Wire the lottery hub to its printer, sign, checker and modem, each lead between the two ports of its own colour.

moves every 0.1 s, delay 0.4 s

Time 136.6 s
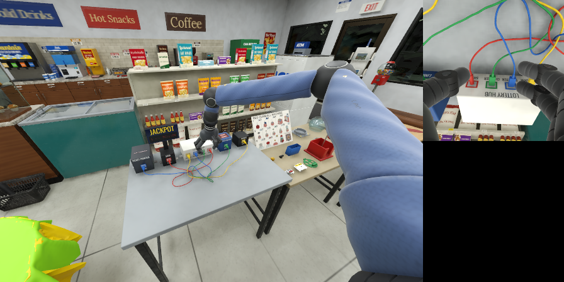C533 R492631428490596525408501462065t500456671i515543672m485544672e596522375 E486533

R507484479505500501500
R504489485503500501500
R503492490502500500500
R501495495
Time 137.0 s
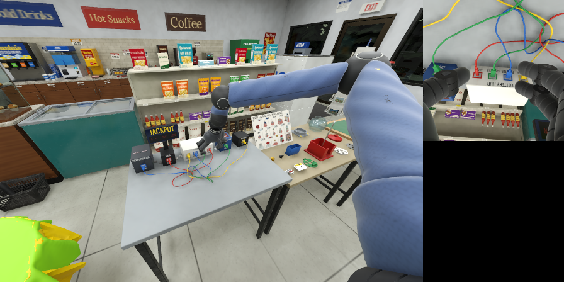C533 R498620414486590542407503462064t500456671i515543672m485543672e612515366 E486533

hold
hold
hold
hold
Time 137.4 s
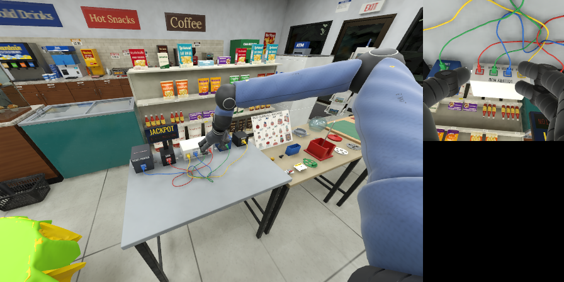C533 R500616410486588545407504463064t500456671i515543672m485543672e615514364 E486533

hold
hold
hold
hold
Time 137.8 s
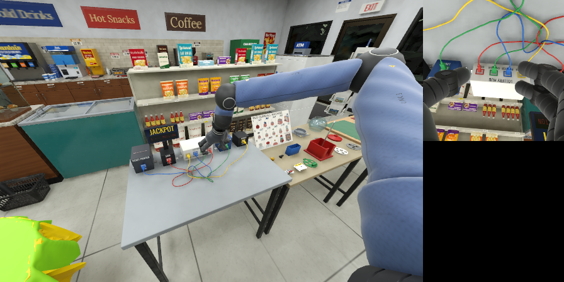C533 R500616410486588545407504463064t500456671i515543672m485543672e615514364 E486533

hold
hold
hold
hold
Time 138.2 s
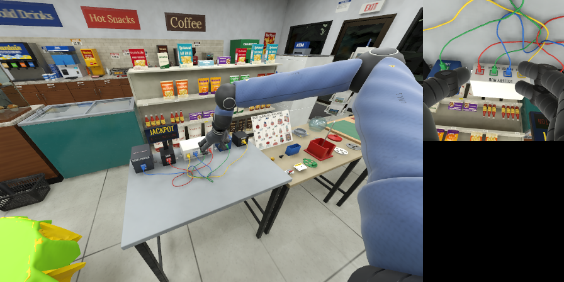C533 R500616410486588545407504463064t500456671i515543672m485543672e615514364 E486533

hold
hold
hold
hold
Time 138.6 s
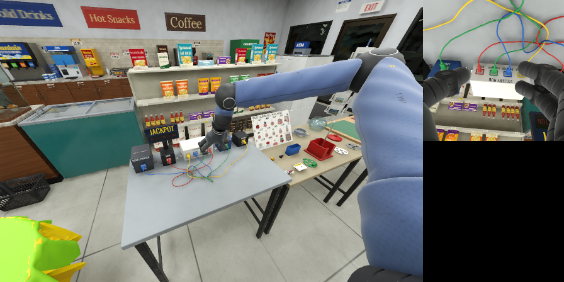C533 R500616410486588545407504463064t500456671i515543672m485543672e615514364 E486533

done
